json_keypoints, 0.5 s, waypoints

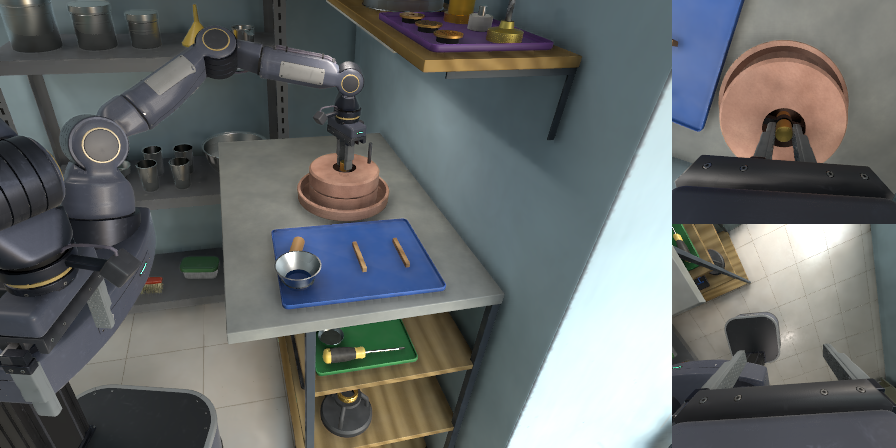R 291 -308 231, 0 0 -100, 0 -100 0, 110. L 569 470 108, -1 0 -100, -60 80 1, 23. Camera 585 -634 653, -2 83 -56, 100 5 3
{"right": {"points": [291.4, -307.4, 351.0, 291.3, -242.6, 230.9, 291.2, -372.6, 231.2]}, "left": {"points": [570.0, 469.5, 227.9, 556.3, 487.0, 108.0, 582.3, 452.5, 107.8]}}

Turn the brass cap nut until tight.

{"right": {"points": [291.4, -307.6, 351.0, 291.4, -242.8, 230.9, 291.3, -372.8, 231.1]}, "left": {"points": [569.8, 469.0, 228.1, 551.6, 494.1, 108.2, 588.3, 445.2, 108.0]}}
